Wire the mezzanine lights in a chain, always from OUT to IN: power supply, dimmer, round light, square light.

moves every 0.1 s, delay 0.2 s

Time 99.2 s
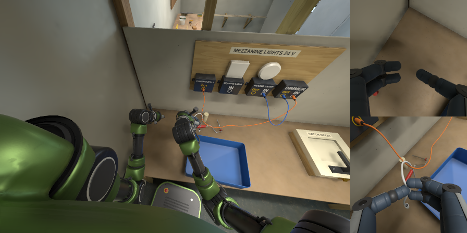C554 R525638346553568551561512421000t500493629i512505631m488505630e542656247 L462664360481589541594505534024t500521630i512480631m488480631e449659258

R478452492501499502500
R477451491501499502500
R476451491501499503500
R476451490500499503500
R476451491500499503500
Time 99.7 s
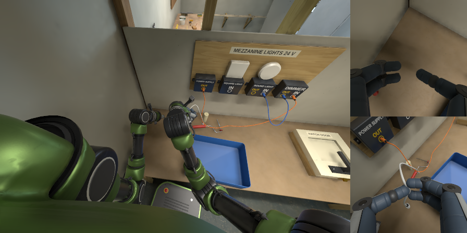C554 R516616343551568553562515423000t500493629i512505631m488505630e530650259 L462664360481589541594505534024t500521630i512480631m488480631e449659258

R476452491500499502500
R478456492500499502500
R481461492500499502500
R487471494500499502500
R491480495
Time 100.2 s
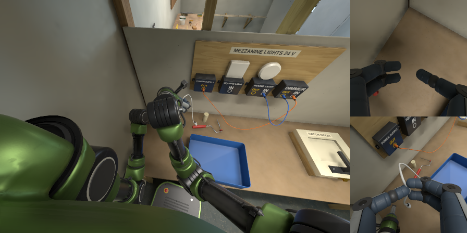C554 R505595340547570554562517424000t500493629i512505631m488505630e514638270 L462664360481589541594505534024t500521630i512480631m488480631e449659258

R495490497
hold
hold
hold
hold
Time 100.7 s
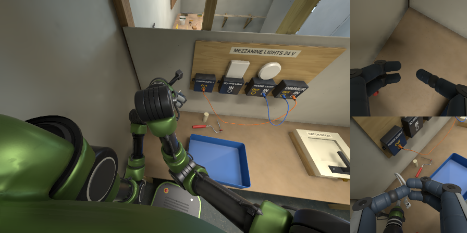C554 R501587338546570554563518424000t500493629i512505631m488505630e508632274 L462664360481589541594504534024t500521630i512480631m488480631e449659258

hold
hold
hold
hold
hold
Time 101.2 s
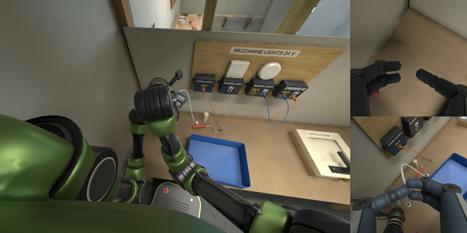C554 R501587338546570554563518424000t500493629i512505631m488505630e508632274 L462664360481589541594504534024t500521630i512480631m488480631e449659258

hold
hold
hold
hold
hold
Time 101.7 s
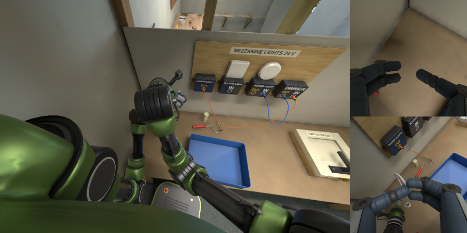C554 R501587338546570554563518424000t500493629i512505631m488505630e508632274 L462664360481589541594504534024t500521630i512480631m488480631e449659258

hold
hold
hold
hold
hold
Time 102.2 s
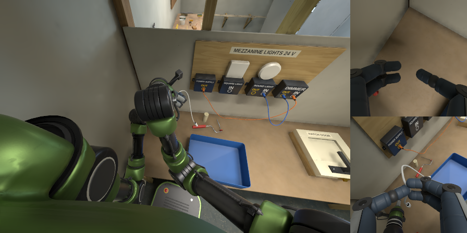C554 R501587338546570554563518424000t500493629i512505631m488505630e508632274 L462664360481589541594504534024t500521630i512480631m488480631e449659258

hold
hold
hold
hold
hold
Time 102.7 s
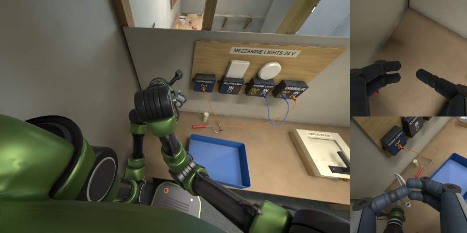C554 R501587338546570554563518424000t500493629i512505631m488505630e508632274 L462664360481589541594504534024t500521630i512480631m488480631e449659258

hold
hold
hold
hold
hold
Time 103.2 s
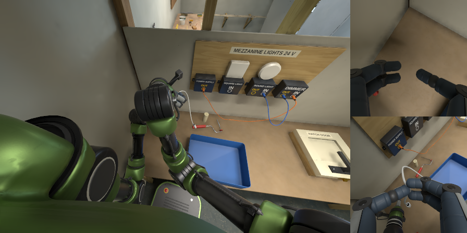C554 R501587338546570554563518424000t500493629i512505631m488505630e508632274 L462664360481589541594504534024t500521630i512480631m488480631e449659258

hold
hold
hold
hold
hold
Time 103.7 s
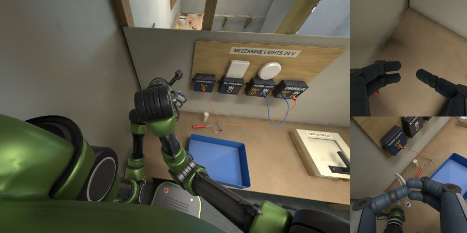C554 R501587338546570554563518424000t500493629i512505631m488505630e508632274 L462664360481589541594504534024t500521630i512480631m488480631e449659258

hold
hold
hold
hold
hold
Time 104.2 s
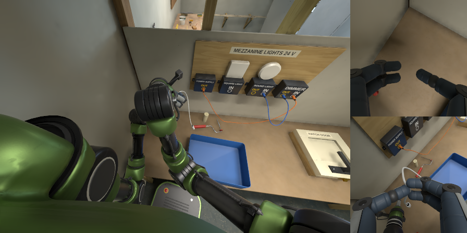C554 R501587338546570554563518424000t500493629i512505631m488505630e508632274 L462664360481589541594504534024t500521630i512480631m488480631e449659258

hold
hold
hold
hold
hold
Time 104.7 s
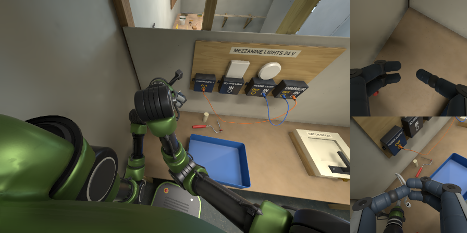C554 R501587338546570554563518424000t500493629i512505631m488505630e508632274 L462664360481589541594504534024t500521630i512480631m488480631e449659258

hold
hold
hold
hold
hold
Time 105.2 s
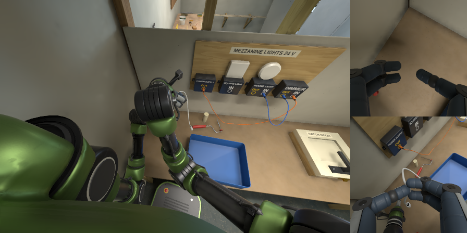C554 R501587338546570554563518424000t500493629i512505631m488505630e508632274 L462664360481589541594504534024t500521630i512480631m488480631e449659258

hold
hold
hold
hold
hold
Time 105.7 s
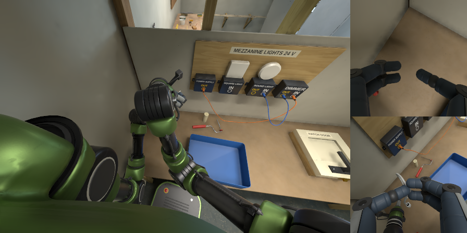C554 R501587338546570554563518424000t500493629i512505631m488505630e508632274 L462664360481589541594504534024t500521630i512480631m488480631e449659258

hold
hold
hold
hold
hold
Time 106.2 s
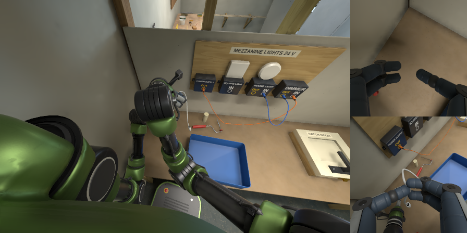C554 R501587338546570554563518424000t500493629i512505631m488505630e508632274 L462664360481589541594504534024t500521630i512480631m488480631e449659258

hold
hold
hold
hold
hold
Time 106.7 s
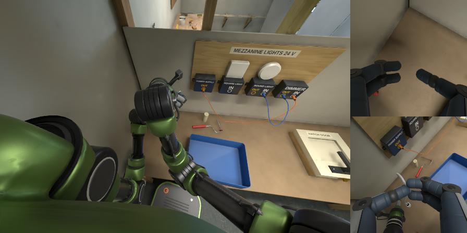C554 R501587338546570554563518424000t500493629i512505631m488505630e508632274 L462664360481589541594504534024t500521630i512480631m488480631e449659258

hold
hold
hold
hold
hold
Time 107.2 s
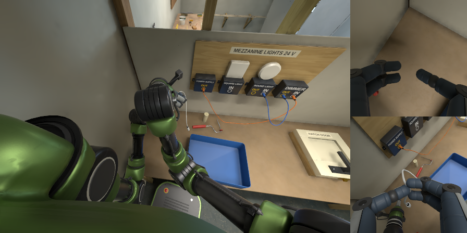C554 R501587338546570554563518424000t500493629i512505631m488505630e508632274 L462664360481589541594504534024t500521630i512480631m488480631e449659258

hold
L500504494499502501500
L500508488499505503500
R498504497500499500500 L499516477497509506500
R495509495500498500500 L499523468496513509500
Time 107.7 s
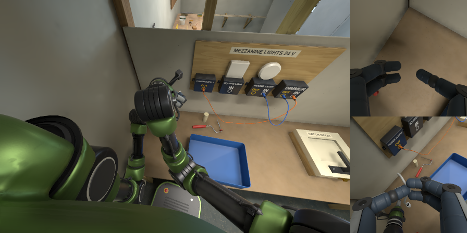C554 R501587338546570554563518424000t500493629i512505631m488505630e508632274 L462665359481589540594505533024t500521630i512480631m488480631e449659257

R488518492498496500500 L499530457494517512500
R483527490497495501500 L498535450493520513500
R477536487496493501500 L498539445492522514500
R473541485495491501500 L498540444492523514500
R471544484495490500500 L498540444492524514500
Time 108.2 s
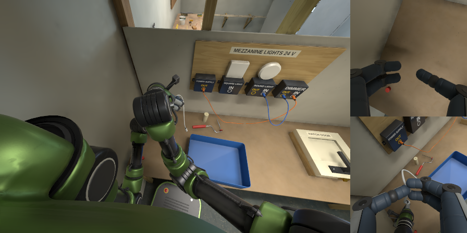C554 R498592337543571555566517426000t500493629i512505631m488505630e509635270 L461675345477589539597520513024t500521630i512480631m488480631e447657243

R470545483494490500500 L497540444491524513500
R470545483494491500500 L497540444491525512500
R470545484494491501500 L497539445491525512500
R470545484495491501500 L498536450492524511500
R471546484495490501500 L498531457493521509500
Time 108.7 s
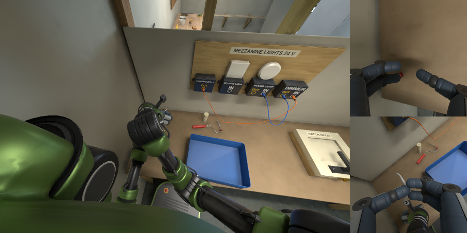C554 R485610330536576554575511435000t500493629i512505631m488505630e514643260 L460692321472589537589538475024t500521630i512480631m488480631e440651222

R471546485495490501500 L498524467494515507500
R473545486494490501500 L498516477496510504500
R479543490494491501500 L500509488498505502500
R488541495495491501500
R501539501495492501500 L501502499
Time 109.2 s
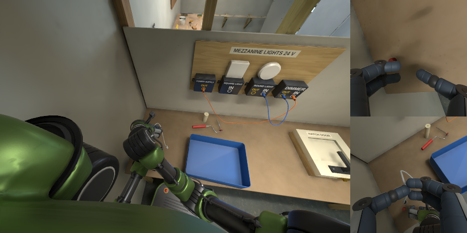C554 R473628324528580553583508444000t500493629i512505631m488505630e520649251 L459704304471588537573545449024t500521630i512480631m488480631e430644213

R512537507496492501500
R521535512496493500500
R525534515496493500500
R527533516496493500500
R527533517496493501500
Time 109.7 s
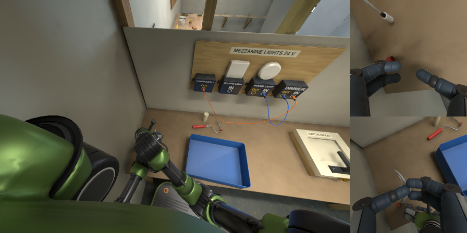C554 R472647324521584550590504456000t500493629i512505631m488505630e530653247 L459705302471589537571545446024t500521630i512480631m488480631e429643212

R527533517496493501500
R527533517496493501500
R527533516496493500500
R527533516496493500500
R528533516496493500500
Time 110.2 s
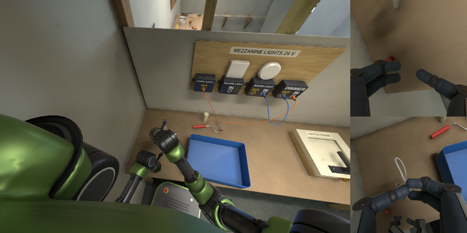C554 R483661332515587546594502465000t500493629i512505631m488505630e540656244 L459705302471589537571545446024t500521630i512480631m488480631e429643212

R527533517496493501500
R525533517496494501500
R522532517496495501500
R518531517495497501500
R514530518494499501500
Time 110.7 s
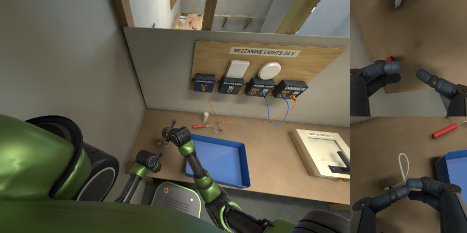C554 R495675339510590542597501475000t500493629i512505631m488505630e546657242 L459705302471589537571545446024t500521630i512480631m488480631e429644212

R509529519493501502500
R505529520492502502500
R503528520492503502500
R503528519492503503500
R502528519492503503500
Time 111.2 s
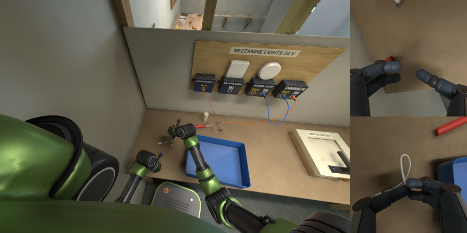C554 R500688347508594533597500477000t500493629i512505631m488505630e546656248 L459705302471589537571545446024t500521630i512480631m488480631e429644212

R502528519492503503500
R502528519491503502500
R503528520491504502500
R503528520492504503500
R502528520492503503500
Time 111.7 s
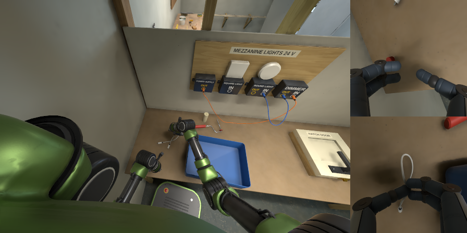C554 R501701356505598520596501472000t500493629i512505631m488505630e544653258 L459705302471589537571545446024t500521630i512480631m488480631e429643212

R502528519492503503500
R503527519492503502500
R503525517493503502500
R502522515494503502500
R502515510
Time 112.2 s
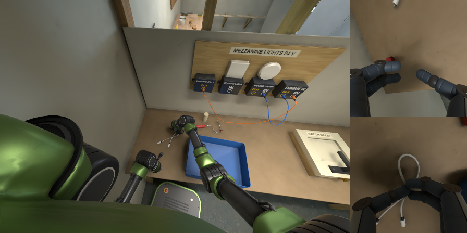C554 R502713364502600507594500467000t500493629i512505630m488505630e541647272 L459705302471589537571545446024t500521630i512480631m488480631e429643212

hold
hold
hold
hold
hold
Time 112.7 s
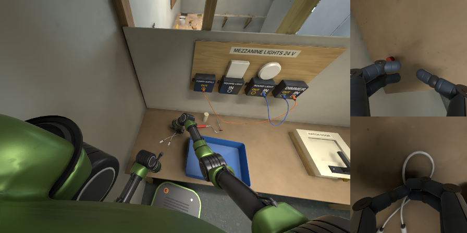C554 R503719368501600501593500464000t500493629i512505630m488505630e540641281 L459705302471589537571545446024t500521630i512480631m488480631e429644212

R500503501499500501500
R500505503498501501500
hold
hold
hold
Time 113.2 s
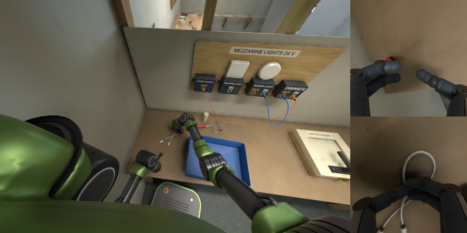C554 R502719369500600501593500464000t500493629i512505630m488505630e540640282 L459705302471589537571545446024t500521630i512480631m488480631e429644212

hold
Ri500493496 L500501504500501501500
Rt500504496i500498498m500498498 L501501511500501502500
Rt500494499i500508500m500507500 L502500523500501503500
Rt500486500i500515500m500514500 L503500534499501504500
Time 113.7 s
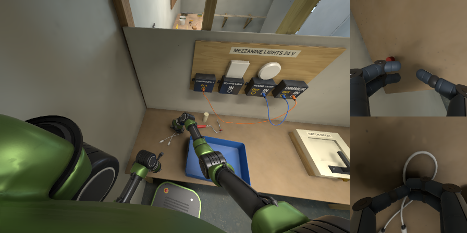C554 R502720369500600500593500464000t500493629i512505630m488505630e540640283 L459705303471589537571545446024t500521630i512480631m488480631e429644212

Rt500485501i500515501m500514501 L502501546499501505500
Rt500490501 L500501555499501506500
Rt500497500i500504500m500504500 L497502560499501507500
Rm500501500 L494503561499502507500
R500498499 L490504560498502507500
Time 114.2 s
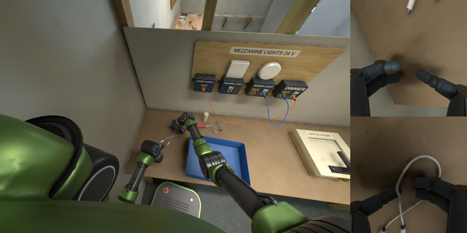C554 R502720369500600500593500464023t500479629i512519631m488519631e540640283 L459705318467587536567549444024t500521630i512480631m488480631e437652227

R500495499 L487505559498501507500
R500489498 L487505553498501506500
R500485496500499500500 L489505545499501505500
R498481488501498499500 L492503533499501504500
R497480479501498499500 L494502521
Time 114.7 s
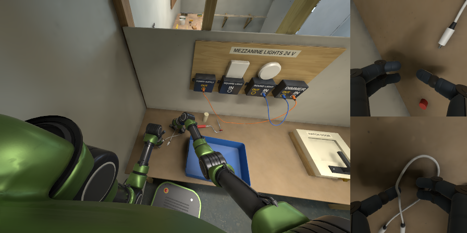C554 R502718369500600500593500464024t500479629i512520631m488520631e540640282 L455707344458584534560554441024t500521630i512480631m488480631e447659252

R495482466502497498500 L497501511500500502500
R493485455502496497500
R490490446503494497500
R487494442504494497500
R484499440504493496500
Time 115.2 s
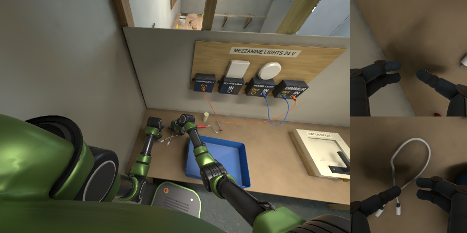C554 R501710359502600502594499467024t500479629i512520631m488520631e542648269 L452708354455583534558556440024t500521630i512480631m488480631e449659262

R481503442505493496500
R480506449504493496500
R481507457504494497500
R485506469503496498500
R489505478502497499500
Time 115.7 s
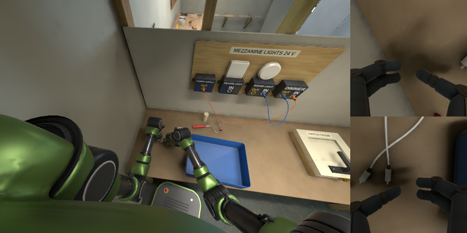C554 R494709334507599510597495477024t500479629i512520631m488520631e545656248 L452708354455583534558556440024t500521630i512480631m488480631e449659262

hold
R497502495
hold
R500501499
hold
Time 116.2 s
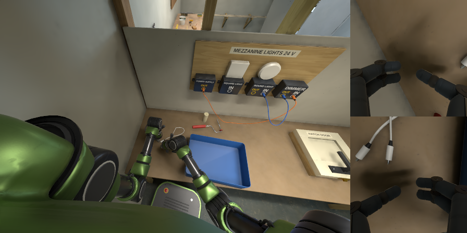C554 R490711326509599513598494481024t500479629i512520631m488520631e546658241 L452708354455583534558556440024t500521630i512480631m488480631e449659262

L500500499
R500497499e500496500 L500497499e500496500
R500491499e500490500 L500491499e500490500
R500483499e500482500 L500483499e500482500
R500476499e500477500 L500476499e500477501
R500469499e500475500 L500469499e500475501
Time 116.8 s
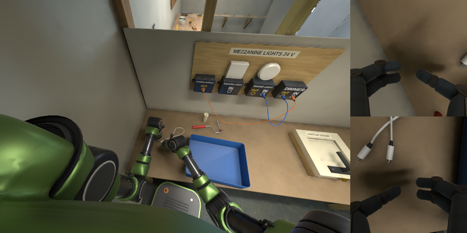C554 R490711325509599513598494481024t500479629i512520631m488520631e546658241 L452708354455583534558556440024t500521630i512480631m488480631e449660262

R500470499e500475500 L500470500e500475501
R500473500e500475500 L500473500e500475501
R500476500e500475500 L500476499e500475501
R500476500e500475500 L500476499e500475500
R500476499e500475500 L500476499e500475500
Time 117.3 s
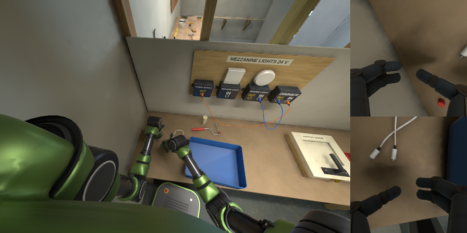C554 R489709326509599513598494481024t500479629i512520631m488520631e546659241 L452706354455583534558556440024t500521630i512480631m488480631e449660262

R501476499e500475500 L500476499e500475500
R501477499e500475499 L500477499e500475500
R500476499e500475500 L500476499e500475500
R500476499e500475500 L500476499e500475500
R500476499e500475500 L500476500e500475501
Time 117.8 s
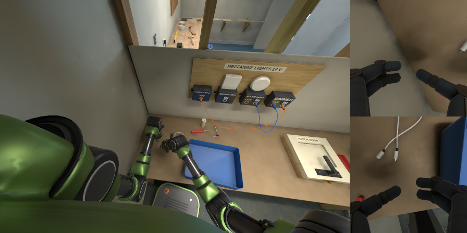C554 R490709326509599513598494481024t500479629i512520631m488520631e546659241 L452706354455583534558556440024t500521630i512480631m488480631e449660262

R500480499e500475500 L500479499e500475500
R500486499e500479500 L500486499e500478500
hold
hold
hold
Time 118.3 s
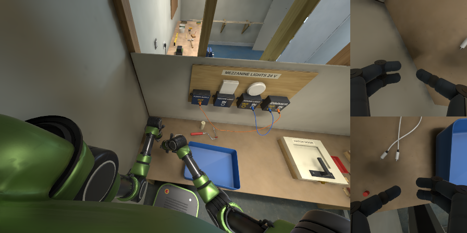C554 R490710326509599513598494481024t500479629i512520631m488520631e546658241 L452708354455583534558556440024t500521630i512480631m488480631e449660262

R500500500
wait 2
B502500500
B512502500
B525505500
L501502503 B536507501
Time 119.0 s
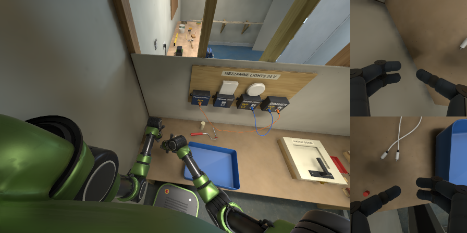C554 R490711326509599513598494481024t500479629i512520631m488520631e547658241 L452708355455583534558556440024t500521630i512480631m488480631e449659262

B539507501
B535507501
B524505500
hold
L499497493
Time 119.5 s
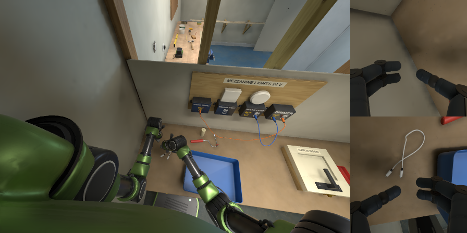C555 R489711324508599512598494481024t500479629i512520631m488520631e546657237 L452708353455583533558555440024t500521630i512480631m488480631e449659258

hold
hold
hold
hold
hold
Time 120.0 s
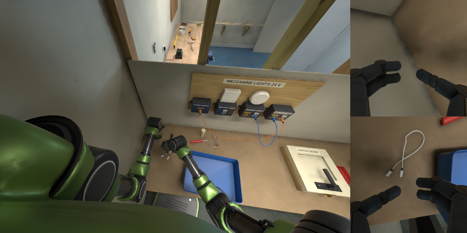C554 R490711326509599513598494481024t500479629i512520631m488520631e547658242 L452708355455583534558556440024t500521630i512480631m488480631e449659263

hold
hold
hold
hold
R500502500
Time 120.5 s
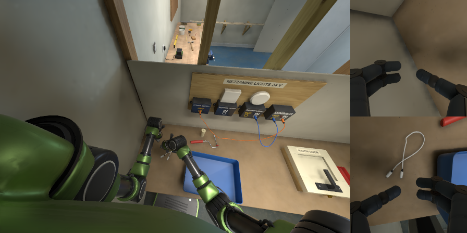C554 R490711326509599513598494481024t500479629i512520631m488520631e546658242 L452708355455583534558556440024t500521630i512480631m488480631e449659262

R499508499499502501500
R498518498498503502500
R496533498495506503500
R494547499493509504500
R492557499492511505500
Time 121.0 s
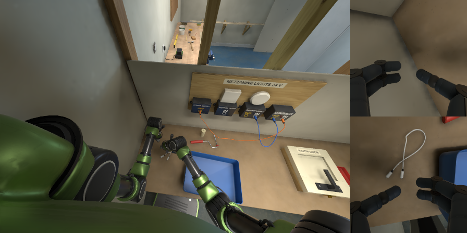C554 R489714325507599511598495479024t500479629i512520631m488520631e546658241 L452708354455583534558556440024t500521630i512480631m488480631e449659262

R492561498492512506500
R492562498492512506500
R493560498492512506500
R494553498494510505500
R496544498496507503500
